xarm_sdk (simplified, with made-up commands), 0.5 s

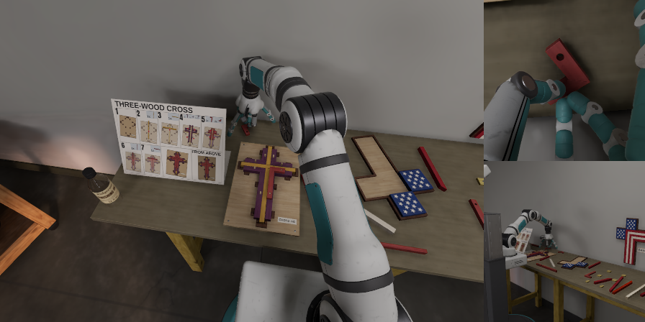R 722 281 33, 6 4 -100, 85 52 7, 6, tips 0 -12 144, 95 -31 142, 7 8 145, -6 8 145, -98 -32 140. Base. Camera 17 200 705, 60 9 -80, 15 -99 0
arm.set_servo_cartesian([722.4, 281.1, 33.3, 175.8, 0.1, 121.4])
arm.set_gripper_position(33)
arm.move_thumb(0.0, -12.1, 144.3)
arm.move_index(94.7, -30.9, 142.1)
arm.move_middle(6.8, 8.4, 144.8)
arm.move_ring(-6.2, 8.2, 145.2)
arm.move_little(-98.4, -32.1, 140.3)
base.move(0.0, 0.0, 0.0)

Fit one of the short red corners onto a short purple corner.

arm.set_servo_cartesian([721.3, 281.1, 35.0, 175.9, 0.1, 121.4])
arm.set_gripper_position(2)
arm.move_thumb(0.0, -2.5, 138.8)
arm.move_index(90.5, -29.7, 144.4)
arm.move_middle(0.8, 1.0, 139.3)
arm.move_ring(-0.2, -0.2, 139.3)
arm.move_little(-90.3, -29.0, 145.0)
base.move(-0.1, -0.2, 0.0)
